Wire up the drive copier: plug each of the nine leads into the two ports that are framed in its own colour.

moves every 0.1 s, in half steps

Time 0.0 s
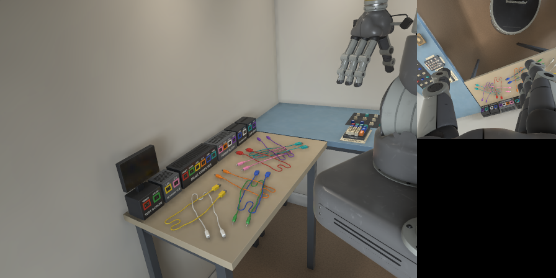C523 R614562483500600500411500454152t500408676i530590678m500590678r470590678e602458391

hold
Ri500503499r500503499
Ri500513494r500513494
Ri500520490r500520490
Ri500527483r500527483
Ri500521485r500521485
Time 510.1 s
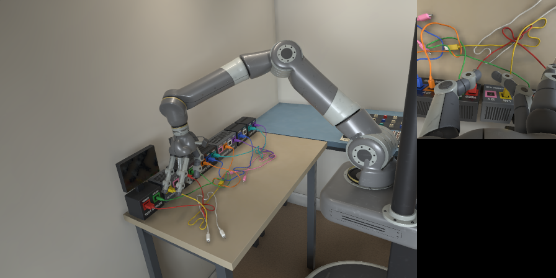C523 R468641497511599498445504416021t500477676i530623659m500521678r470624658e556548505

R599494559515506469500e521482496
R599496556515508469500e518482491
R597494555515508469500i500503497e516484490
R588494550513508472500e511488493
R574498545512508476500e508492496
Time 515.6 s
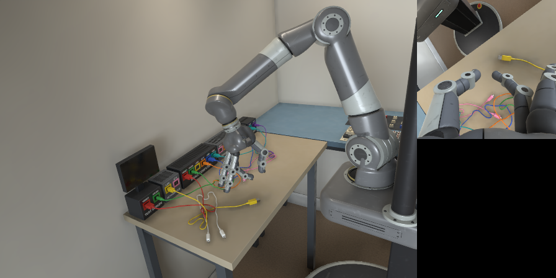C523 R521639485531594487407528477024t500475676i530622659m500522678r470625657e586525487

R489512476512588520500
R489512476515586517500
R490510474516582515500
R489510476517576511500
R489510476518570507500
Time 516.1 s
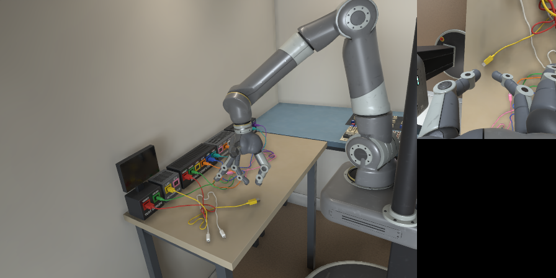C523 R518642478505599487418511556024t500475676i530622659m500522678r470625657e596521472

R489512478516564505500
R491516480516558503500
R491522482513550500500
R493530489507532501500
R498530496503514500500
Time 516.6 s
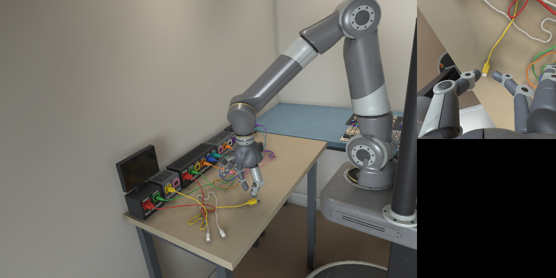C523 R515648474500600499454501589024t500475676i530622659m500522678r470625657e595521471

R500518500
hold
hold
hold
hold
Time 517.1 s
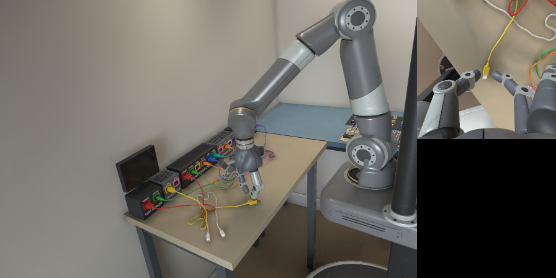C523 R515650474500600500456500590024t500475676i530622659m500522678r470625657e593521472

R497496510
R494492523
R489490532
R488490534
R491490531
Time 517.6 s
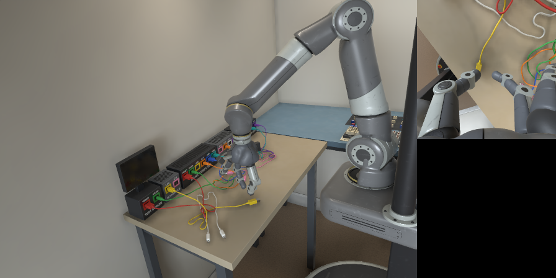C523 R513648480500600500456500590024t500475676i530622659m500522678r470625657e592521474

R493492525
R497496513
hold
R500500500
hold
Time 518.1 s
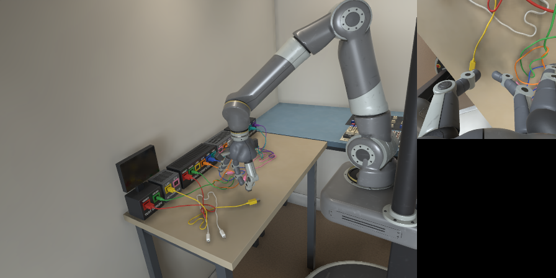C523 R512647483500600500456500590024t500475676i530622659m500522678r470625657e592522475

hold
hold
R504508488
R507518475
R511524468
R511526468e496502505
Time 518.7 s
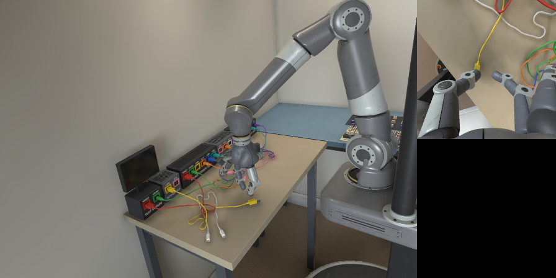C523 R513651479500600500456500590024t500475676i530622659m500522678r470625657e591522475

R510526472e494502508
R508526478e491502508
R504526485499498502500
R501524496
R500514500500500500500
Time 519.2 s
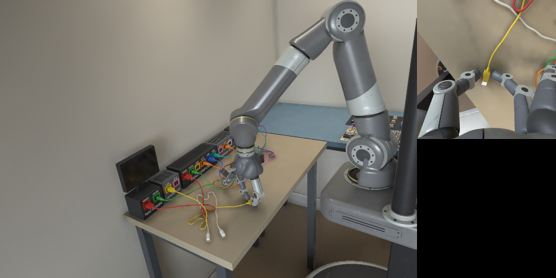C523 R515658474500600499455500589024t500475676i530622659m500522678r470625657e588523477

hold
hold
hold
Rt500505500i500502498m500495500
hold
R500502503t500505500m500495500
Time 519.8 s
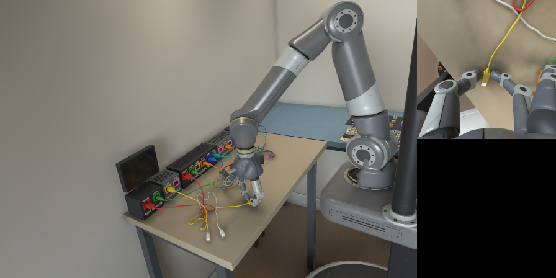C523 R515658473500600499455501589016t500479676i530622660m500518678r470625657e588523478

Rt500505500m500495500
Rt500505500m500495500
R500498503t500505498m500492497
R502488501t500516493i500500499m500475488r500496504
R499472502500498500500t500526486i500496503m500460476r500493506
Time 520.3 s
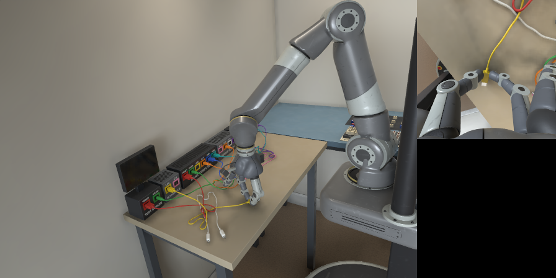C523 R515656474500600500455500589009t500482675i530619662m500515678r470623659e589523477

R494456508500490500500t500529484i500493505m500457472r500493506
R487448516500480500500t500529484i500494504m500456472r500492506
R477448528500464500500t500529485i500497502r500492506
R469450539500448500500t500528485i500499500r500492506
R461448548500438500500r500492505
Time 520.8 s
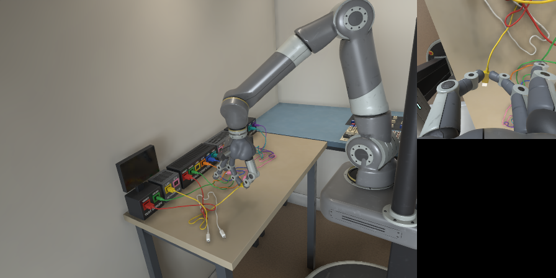C523 R509642481500600499428500569008t500483675i530604673m500515677r470611668e593521474

R460446553501434498500r500493505
R461456551501432498500
R463472550500432500500i500505497r500496502
R465490549500430500500r500501499
R465506549502428501500
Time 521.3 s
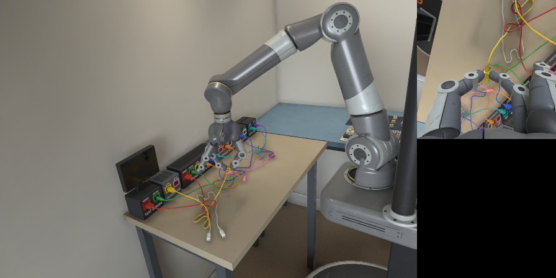C523 R498634495500600499400500509008t500483675i530606671m500515677r470605672e588524484

R464518551502422501500r500498501e470524566
R462522554500416500500e468532572
R461524558500414500500e466536568
R462524554502416501500r500497501e470536563
R465520549502424501500
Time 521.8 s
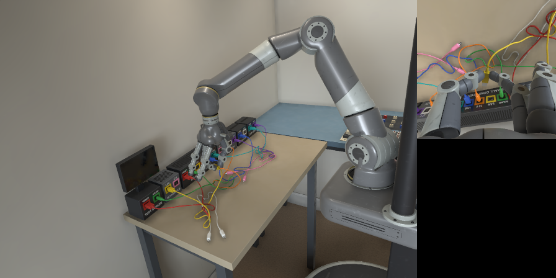C523 R488640510500600500424500435008t500483675i530607671m500515677r470601674e580533502

R469518545502436501500r500497501
R465522541502452501500r500496502
R460524537500468500500r500495502
R466522529500484500500
R477516520
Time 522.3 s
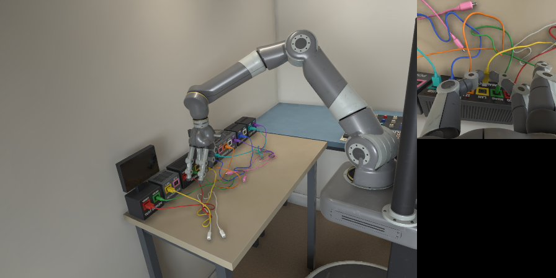C523 R478646520501600499450500413008t500483675i530607671m500515677r470595676e571543513

R488506508
hold
hold
hold
hold
Ri500507495r500509496
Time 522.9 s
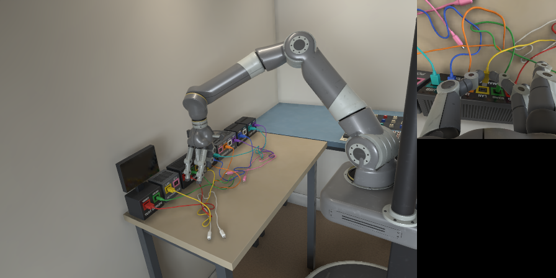C523 R477647521500600500450500413008t500483675i530607671m500515677r470595676e570544514

Rr500518490
Ri500507495r500518489
Ri500507495r500517488
Ri500507495r500515489
Ri500506495
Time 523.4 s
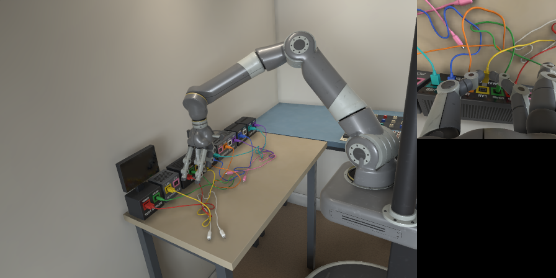C523 R477647521500600500450500414008t500483675i530617664m500515677r470620661e570544514

Ri500507494r500506494
Ri500508493
hold
hold
R494502508497498503500
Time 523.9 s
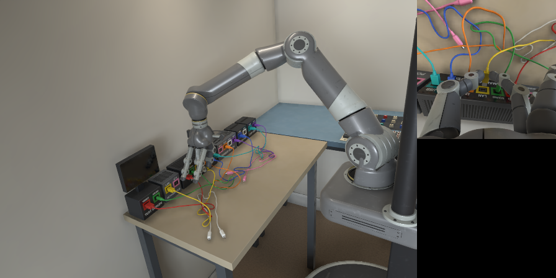C523 R477647521500600500450500414008t500483675i530626656m500515677r470621660e570544514

R487502516493498505500
R487502516495498503500
R491500508497498503500
R492498504
R493498505
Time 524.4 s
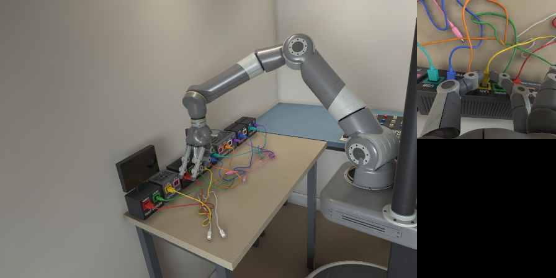C523 R474647524497600496451495413008t500483675i530626656m500515677r470621660e569546516

R495500503
hold
hold
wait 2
R496500502
R493500505500498500500
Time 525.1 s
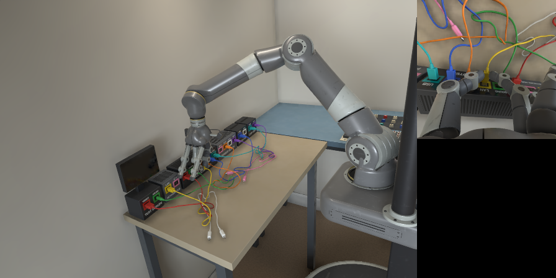C523 R474647524497600496451495413008t500483675i530626656m500515677r470621660e569547517

R491500508500496500500
R491500508
R491500508502498501500
R487502510502498501500
R486502512
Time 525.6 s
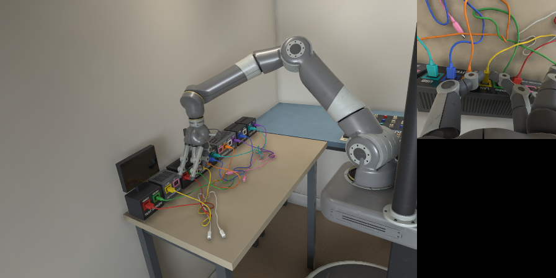C523 R473647525498600496453496412008t500483675i530626656m500515677r470621660e567548517

R486500512
R489500507r500506494
R488500506
R491500508
R491500511
R491502508r500506494
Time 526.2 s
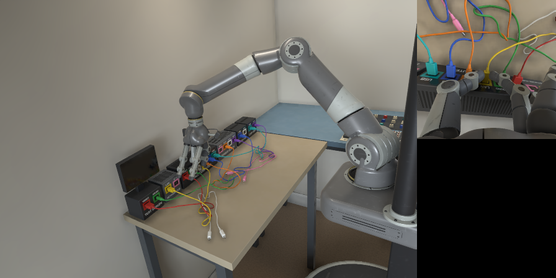C523 R472647526498600496453495412008t500484674i530626656m500515677r470621660e567548517

hold
R489500507
R489496507
R491498508
hold
hold
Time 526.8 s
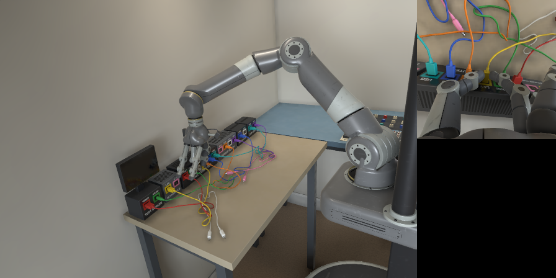C523 R472647526498600496453496412008t500484674i530626656m500515677r470622659e567548517

R491500508
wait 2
R496498505t500515494m500475489r500502498
R500498500t500499500m500499500r500501500
R500498500t500498500m500501500
R500496500t500498500m500502500r500501499
R503486500t500498499m500502499
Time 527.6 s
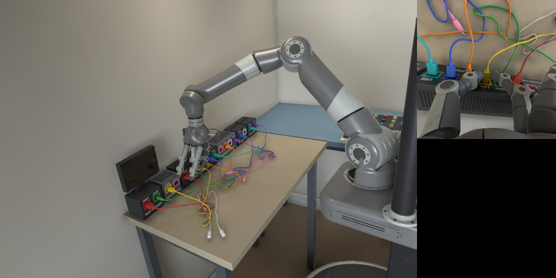C523 R472647526497600497453496412013t500481675i530626656m500517678r470622659e567548517

R507476498
R519474502501500496500t500499500m500502500
R534478509502500494500t500498501i500499501r500501499
R550486517505502491500m500502500
R566494523506504487500t500498501m500502500r500502498
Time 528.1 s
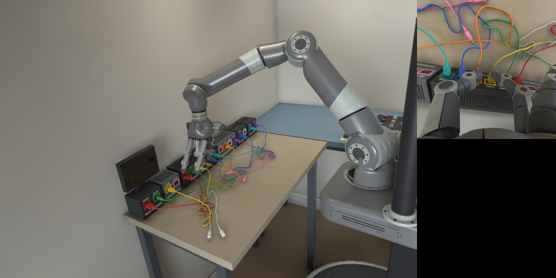C523 R480641528501600499453499412018t500479675i530625656m500520678r470623658e572543514

R582498532508506483500e532478489
R598496538509508479500e536476488
R607496540510508478500
R608496541510508478500
R610498542509510476500
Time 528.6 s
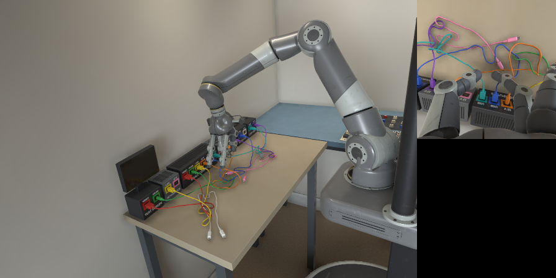C523 R507640538519598507448516416020t500478676i530625657m500521678r470625657e582535509

R611498543509510476500
R609498544509510476500
R607496543509510476500
R598498538508510478500
R586500533508508481500
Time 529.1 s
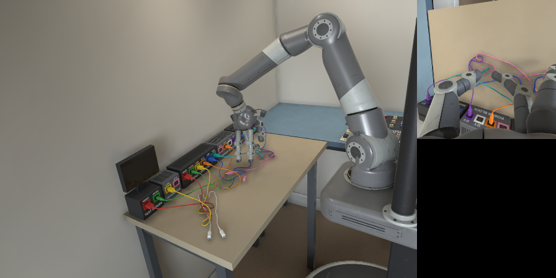C523 R537639550539591512446533423020t500478676i530625657m500521678r470625657e589531504

R565502524505506484500e512498502
R547504518503506490500
R526516513502504494500
R511524506
R503528500
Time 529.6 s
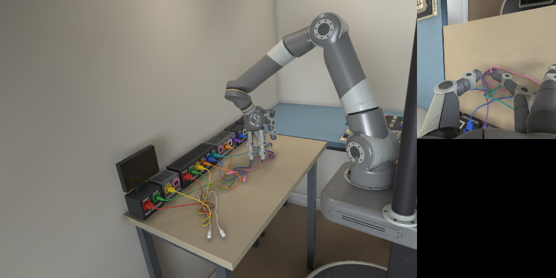C523 R549643554547587512445540426020t500478676i530625657m500521678r470625657e590531505

R501526498501500498500
R500526500
R499524502
R500512500
R501502498
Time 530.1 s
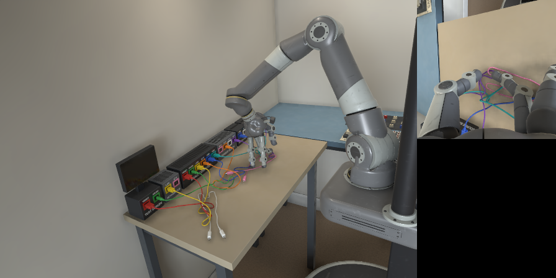C523 R549649554548587513446541427020t500478676i530625657m500521678r470625657e588533508

R508500493
R518500491
R526500487
R528498484
R529500483
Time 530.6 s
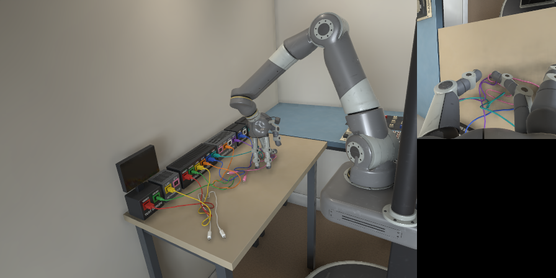C523 R554649552548587513446541427020t500478676i530625657m500521678r470625657e591530505

R529500483
R532500482
R532498482
R529500483
R528500481
